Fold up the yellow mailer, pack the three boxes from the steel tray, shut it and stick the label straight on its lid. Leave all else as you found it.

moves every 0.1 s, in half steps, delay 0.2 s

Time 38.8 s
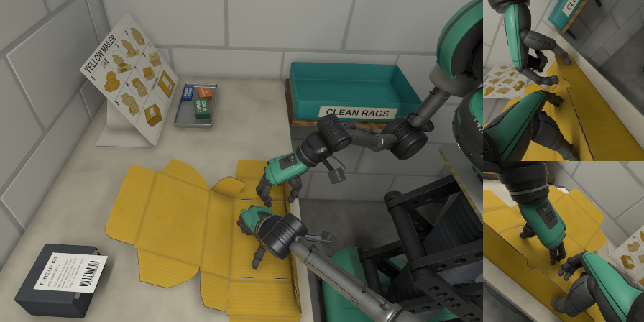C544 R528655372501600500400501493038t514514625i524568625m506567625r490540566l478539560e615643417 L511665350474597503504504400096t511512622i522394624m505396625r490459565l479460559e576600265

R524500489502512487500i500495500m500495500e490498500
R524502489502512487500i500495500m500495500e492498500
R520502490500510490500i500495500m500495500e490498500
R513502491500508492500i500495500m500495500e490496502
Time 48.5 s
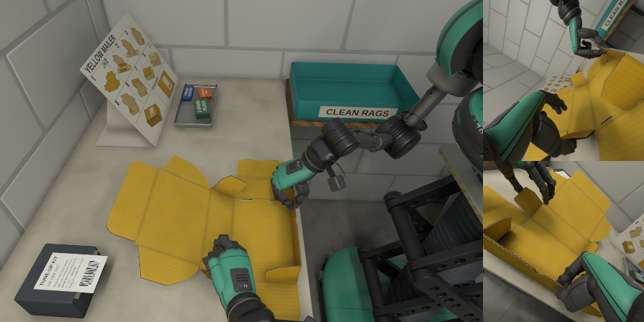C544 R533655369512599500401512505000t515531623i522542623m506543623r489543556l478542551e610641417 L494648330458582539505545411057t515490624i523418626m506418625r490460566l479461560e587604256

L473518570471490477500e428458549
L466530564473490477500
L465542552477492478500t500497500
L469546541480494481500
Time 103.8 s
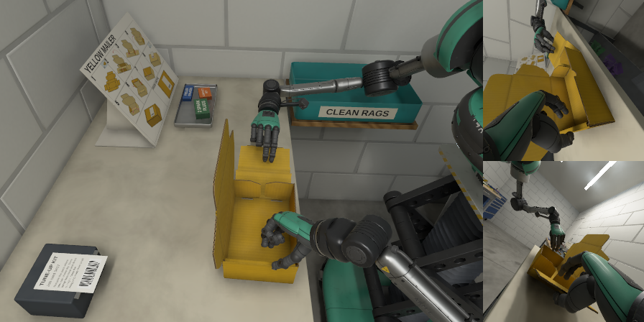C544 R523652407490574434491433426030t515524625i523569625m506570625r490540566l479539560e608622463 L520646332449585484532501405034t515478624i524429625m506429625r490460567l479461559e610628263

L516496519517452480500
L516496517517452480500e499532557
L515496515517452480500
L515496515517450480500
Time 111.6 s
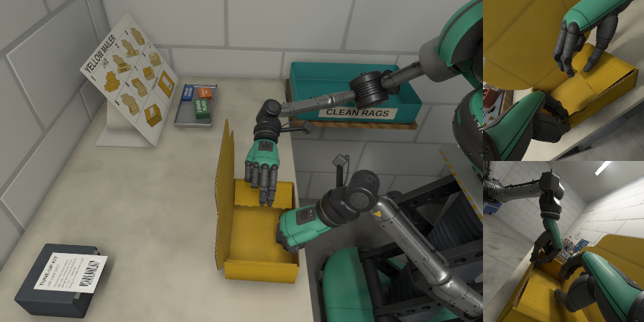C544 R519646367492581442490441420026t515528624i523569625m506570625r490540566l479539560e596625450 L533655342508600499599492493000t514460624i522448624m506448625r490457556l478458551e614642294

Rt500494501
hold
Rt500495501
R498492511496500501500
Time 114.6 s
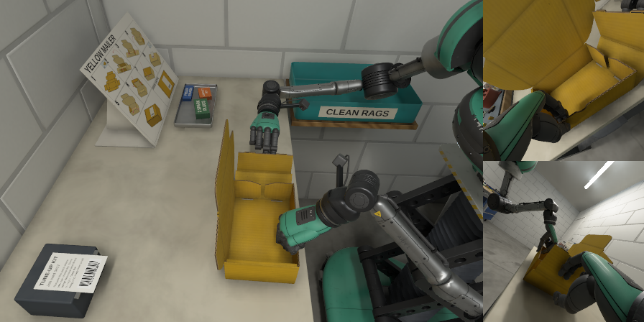C544 R522649399491575434490433426030t515524624i523569625m506570625r490540566l479539560e607624460 L533655342508600499599492493000t514460624i522448624m506448625r490457556l478458551e614642294

R495498444i501501500
R496502446
R495508454
R495510462504500501500
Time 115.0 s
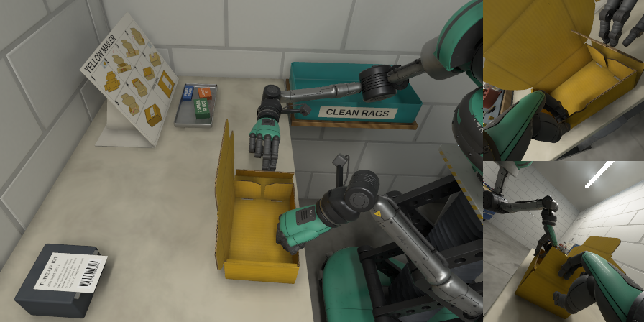C544 R522647388491575434490433426030t515524624i524568625m506570625r490540566l479539560e605625457 L533655342508600499599492493000t514460624i522448624m506448625r490457556l478458551e614642294

R494516469522502506500i500502501
R491520475541502512500
R495522483545504520500
R499522486539504525500t500508499i499496499m500497499r500500499l500500498
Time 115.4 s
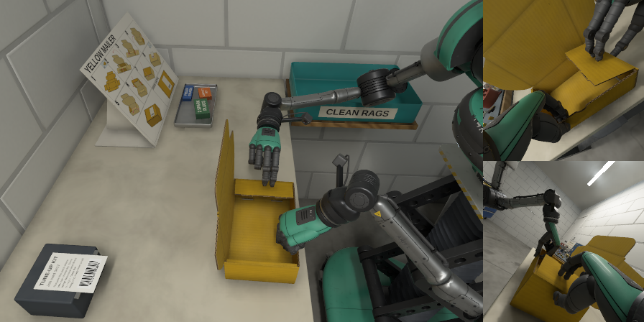C544 R521649382488580441491440421032t515523624i524570626m506570625r490540566l479539560e603624457 L533655342508600499599492493000t514460624i522448624m506448625r490457556l478458551e614642294

R504522487534506526500r500500497 L502522500
R504522489532506526500l501500497
R504526489531508524500r500500497
R502528489531508524500i500499500r500501498l501501498
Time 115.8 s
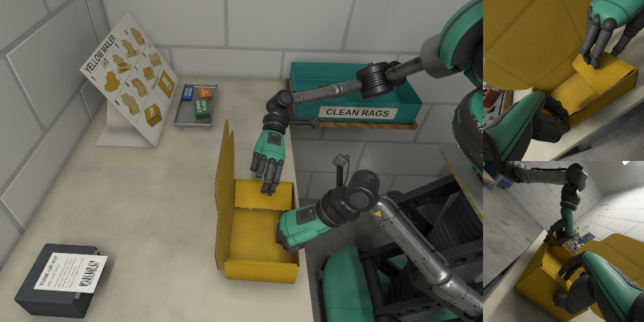C544 R520652380472589464496462408030t515523624i523569625m506567624r490540564l478539558e604622461 L533655342508600499599492493000t514460624i522448624m506448625r490457556l478458551e614642294

R502528489531510524500
R502528489529512525500t503509499r500501499l500501499
R502524489529514523500t503510498i500497499m500499500r500500498l500500498
R500520490527514521500t503511498r500501498l500500498
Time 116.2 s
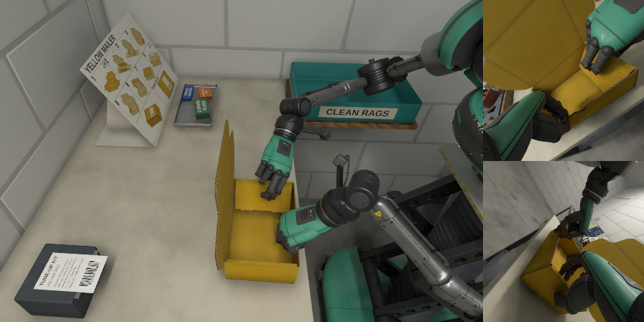C544 R521656380455588485495481402030t514523624i523569625m506567624r490541562l479540556e606621463 L533655342508600499599492493000t514460624i522448624m506448625r490457556l478458551e614642294

R498514492517510513500t503512498m500498500r500501497l500500498
R499510494507504505500l500501498
R497508496t504512498r500501497l500501498
Rt504511498i500499500m500501500l500501498
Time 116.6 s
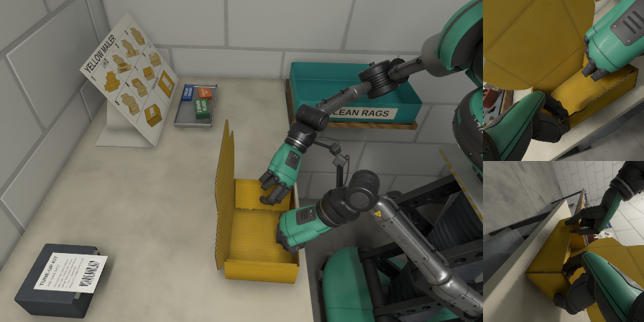C544 R520658379444583502488495401028t513523624i523567624m506565624r490542559l478540554e607623461 L533655342508600499599492493000t514460624i522448624m506448625r490457556l478458551e614642294

Rt504510498r500501498l500501498
R500510498500500502500t504519496i500495500m500497499r500500501l501500500
R500514500502500508500t504520495i499495499l501499501
R502516500502502512500t504522495i499493499m500495499r500499502l501499502
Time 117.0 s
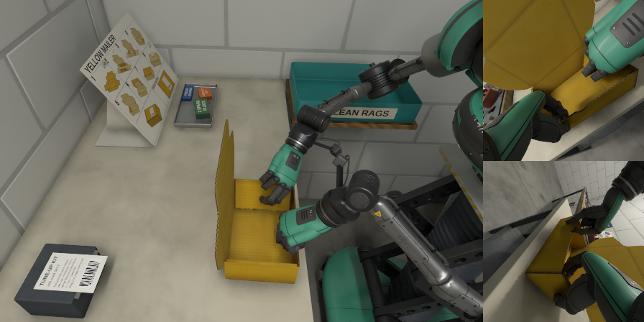C544 R520658379443582502488495401028t514523624i523567625m506565624r490543557l478542551e607623461 L533655342508600499599492493000t514460624i522448624m506448625r490457556l478458551e614642294

R502518500503502514500t505521495m500496499r500499502
R502516500502500510500t506521494i500494499l500500501
Rt507521494m500497499l500500501
R500510498t507523493i499493498m500495498
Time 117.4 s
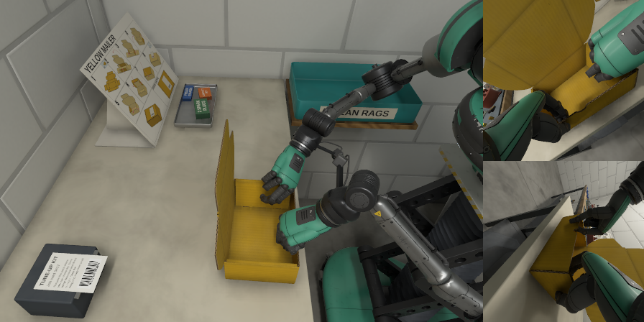C544 R521659381436576504488495401019t512528623i523563624m506561623r490542559l479541553e611624462 L533655342508600499599492493000t514460624i522448624m506448625r490457556l478458551e614642294

R500510500t507524492i499492498m500494498
R500510500t507525492i499491498m499493498
R500510502t508525491m499492497r500500499
Rt508526491i499490497
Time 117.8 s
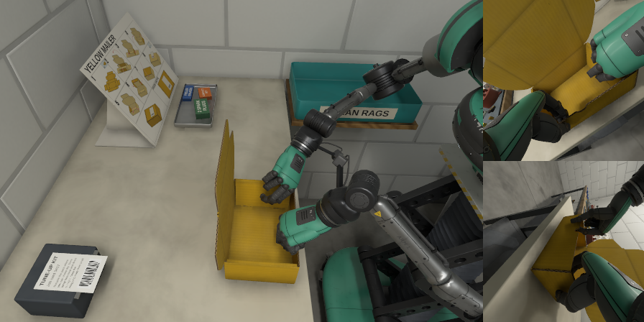C544 R521659381435576504488495401018t513529623i523563625m506561623r490542560l478541554e611624463 L533655342508600499599492493000t514460624i522448624m506448625r490457556l478458551e614642294

R499510504t508527490i499489497m500491496l500500499
hold
Rt509528489i498488496m500489495
Rt508529488i498487495r500501499
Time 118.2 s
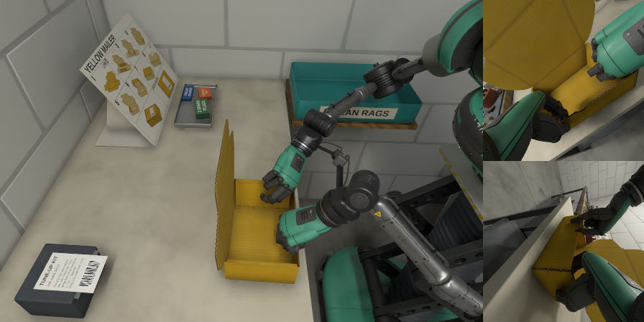C544 R521659381435576503489495401017t513530623i523564625m506561624r490541559l478541553e611623463 L533655342508600499599492493000t514460624i522448624m506448625r490457556l478458551e614642294

hold
Rt509531487i499487495m499488494
hold
Rt509532485i498486495m499487493r500500499l501501499
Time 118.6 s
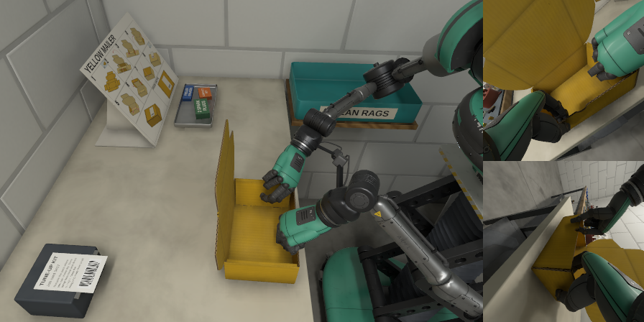C544 R521659381435576503489495401016t514531623i523563624m506561623r490542558l478541553e611623463 L533655342508600499599492493000t514460624i522448624m506448625r490457556l478458551e614642294

Rt509533485
Rt509534484i498485495m499486493
hold
Rt510535482i498484494m500485492
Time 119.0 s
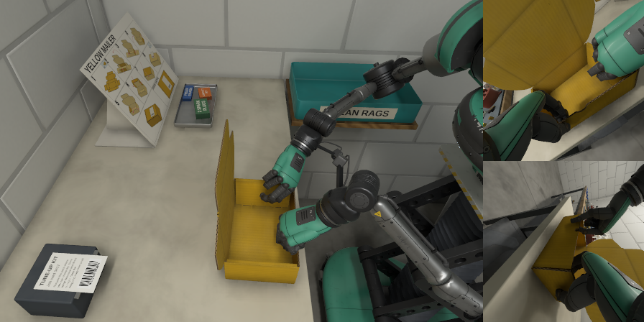C544 R521659381435576503489495401015t513531623i523563624m505561623r490542557l479541552e611623463 L533655342508600499599492493000t514460624i522448624m506448625r490457556l478458551e614642294

hold
R500510500502502498500t510537481i498483494m500484492r499501499l500500499
hold
hold
